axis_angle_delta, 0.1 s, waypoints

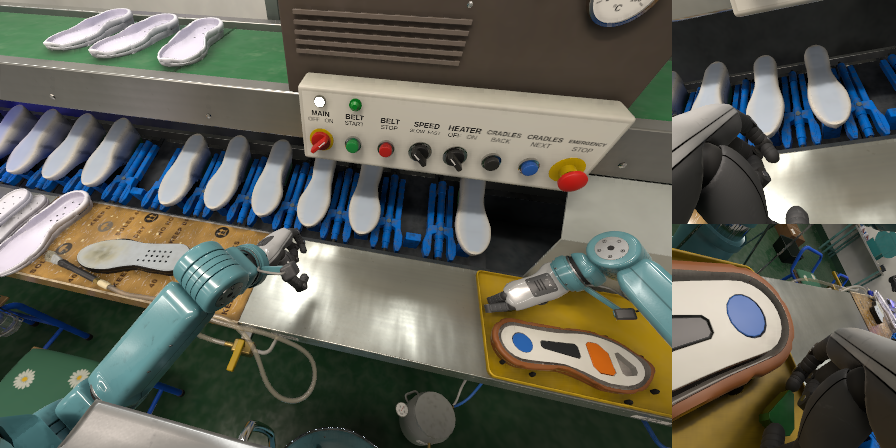R 476 -280 4, 17 8 -98, -41 91 0, 21, tips 16 21 106, 17 71 107, 6 44 73. L 426 134 110, 15 -48 -87, -95 -31 0, 31, tips 16 -15 107, 16 -78 108, 7 -43 74. Base. Head 12 50. Camera 150 16 587, 63 13 -77, 21 -98 0

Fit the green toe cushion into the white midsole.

right position: 0.0 0.0 0.0; rotation: -0.83 -0.14 0.54 0.2; gripper: 1.7; thumb: 0.1 0.3 -0.1; index: 0.1 -0.5 -0.1; middle: 0.0 0.0 -0.3
left position: 0.0 0.0 0.0; rotation: 0.95 0.32 0.08 0.3; thumb: 0.0 0.0 0.0; index: 0.0 0.0 0.0; middle: 0.0 -0.1 -0.1
base: 0.0 0.0 0.0
head: -0.4 -0.1
